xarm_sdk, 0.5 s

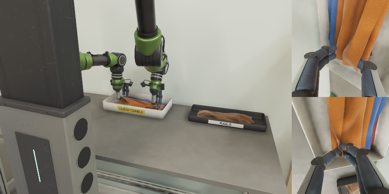R 521 -117 47, 14 0 -99, 99 0 14, 0, tips 0 -5 146, 12 6 148, -12 4 147. L 568 100 54, 54 0 -84, -84 0 -54, 18, tips 0 18 145, 12 -17 146, -12 -17 146. Base. Camera -596 -514 566, 86 35 -37, 38 -93 0
right.set_servo_cartesian([521.0, -117.3, 46.9, 171.9, 0.1, 90.0])
right.set_gripper_position(0)
right.move_thumb(0.0, -5.3, 145.9)
right.move_index(11.5, 5.9, 148.0)
right.move_middle(-11.5, 4.2, 147.1)
left.set_servo_cartesian([568.3, 99.6, 54.4, -147.2, 0.0, -89.9])
left.set_gripper_position(123)
left.move_thumb(0.0, 18.1, 145.2)
left.move_index(11.5, -17.2, 146.4)
left.move_middle(-11.5, -17.4, 146.2)
base.move(0.0, 0.0, 0.0)

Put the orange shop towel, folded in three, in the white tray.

right.set_servo_cartesian([519.3, -117.0, 47.2, 172.5, 0.2, 89.9])
right.set_gripper_position(119)
right.move_thumb(0.0, -18.0, 145.0)
right.move_index(11.5, 16.2, 146.3)
right.move_middle(-11.5, 16.4, 146.9)
left.set_servo_cartesian([547.0, 99.8, 53.4, -157.4, 0.3, -89.9])
left.set_gripper_position(130)
left.move_thumb(0.0, 18.2, 145.2)
left.move_index(11.5, -17.6, 146.4)
left.move_middle(-11.5, -17.6, 146.2)
base.move(-0.1, 0.0, 0.0)
